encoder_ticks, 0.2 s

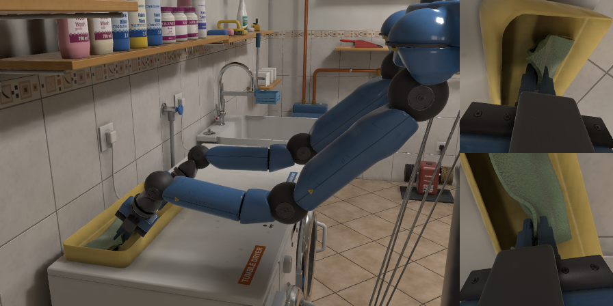R joints -11 43 49 26 -50 -89, 793 -4 895, 59 45 -67, 79 -15 59, 12. L joints 0 38 61 10 -61 88, 792 187 896, 62 -15 -77, 78 5 62, 7. Torso joints 650. Base. Camera 193 1209 1471, 26 -92 -29, -96 -27 -2
1926,2537,2601,2344,1479,1035,12,2052,2486,2742,2160,1352,3049,7,650,0,0,2048

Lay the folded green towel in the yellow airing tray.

1925,2531,2611,2341,1473,1040,32,2053,2480,2750,2159,1348,3052,32,650,0,0,2048
